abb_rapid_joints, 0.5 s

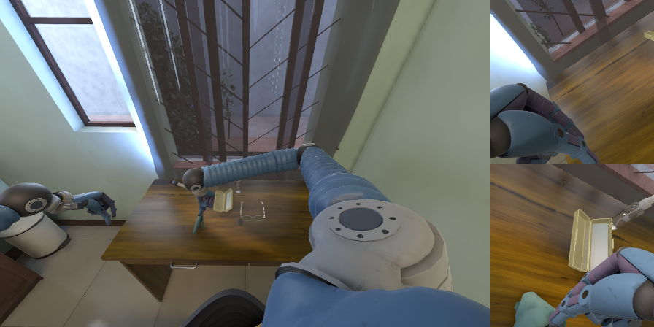R joints 58 57 -76 122 55 -97 135, 561 -260 118, -7 36 -93, 30 -88 -36, 0, tips 16 33 144, 15 47 143, 7 37 67, -9 35 58. L joints 81 41 -89 106 75 -51 31, 691 39 232, -17 -12 -98, -75 66 5, 6, tips 17 -27 144, 15 -61 142, 6 -35 82, -8 -32 71. Torso joints 454. Camera 61 -63 768, 58 -57 -59, -70 -72 0
T_ROB_R: MoveAbsJ [58.3,57.1,-76.1,122.0,55.5,-96.8,135.2], vmax, fine, tool0;
T_ROB_R: g_MoveTo 0.0;
T_ROB_R: Set_thumb [16.2,32.9,143.8];
T_ROB_R: Set_index [14.8,47.0,142.9];
T_ROB_R: Set_middle [6.6,37.3,67.4];
T_ROB_R: Set_ring [-8.8,35.3,58.0];
T_ROB_L: MoveAbsJ [80.7,41.0,-89.0,106.0,75.4,-51.4,30.6], vmax, fine, tool0;
T_ROB_L: g_MoveTo 5.9;
T_ROB_L: Set_thumb [16.9,-26.7,144.3];
T_ROB_L: Set_index [15.0,-60.6,142.2];
T_ROB_L: Set_middle [6.1,-34.8,81.7];
T_ROB_L: Set_ring [-8.5,-31.6,70.7];
Set_torso [453.5];

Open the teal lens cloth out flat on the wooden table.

T_ROB_R: MoveAbsJ [62.2,57.7,-76.3,122.4,52.8,-92.3,115.1], vmax, fine, tool0;
T_ROB_R: g_MoveTo 0.2;
T_ROB_R: Set_thumb [16.3,51.4,141.8];
T_ROB_R: Set_index [17.9,29.5,134.6];
T_ROB_R: Set_middle [7.3,37.2,66.9];
T_ROB_R: Set_ring [-8.8,35.4,58.0];
T_ROB_L: MoveAbsJ [79.4,39.6,-88.1,104.0,76.2,-49.9,31.5], vmax, fine, tool0;
T_ROB_L: g_MoveTo 11.5;
T_ROB_L: Set_thumb [15.9,-17.7,143.3];
T_ROB_L: Set_index [15.0,-64.6,142.2];
T_ROB_L: Set_middle [6.1,-34.4,81.4];
T_ROB_L: Set_ring [-8.5,-31.7,71.0];
